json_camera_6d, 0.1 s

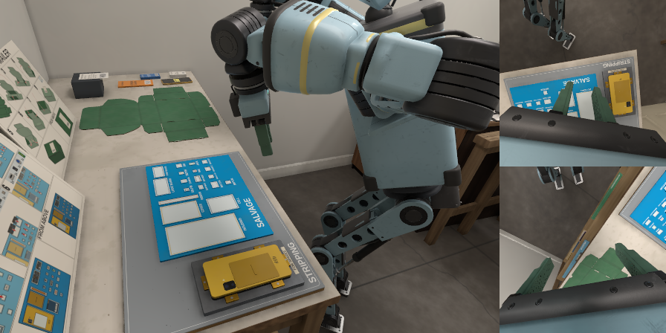R 28 -345 957, -5 83 56, -42 49 -77, 110. L 33 -46 603, 23 77 59, -3 62 -79, 34. Base. Camera 518, 5 -83 -56
{"right": {"position": [0.028, -0.345, 0.957], "rotation": [0.907, 0.274, -0.319, -0.418, 0.489, -0.766], "gripper": 0.110}, "left": {"position": [0.033, -0.046, 0.603], "rotation": [0.972, -0.164, -0.171, -0.035, 0.615, -0.788], "gripper": 0.034}, "base": [0.000, 0.000, 0.000]}

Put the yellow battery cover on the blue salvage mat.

{"right": {"position": [0.028, -0.345, 0.956], "rotation": [0.907, 0.274, -0.319, -0.418, 0.490, -0.765], "gripper": 0.110}, "left": {"position": [0.026, 0.003, 0.585], "rotation": [0.956, -0.265, -0.128, 0.065, 0.615, -0.786], "gripper": 0.034}, "base": [0.000, 0.000, 0.000]}
